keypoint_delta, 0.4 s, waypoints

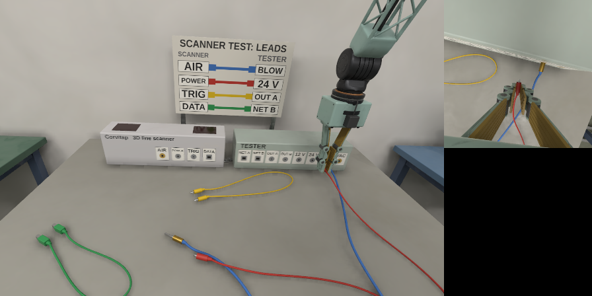R 388 419 662, 0 100 -1, 99 1 13, 12. Camera 507, 3 49 87, 100 -5 0

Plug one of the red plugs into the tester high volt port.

R499519550512499506488499499
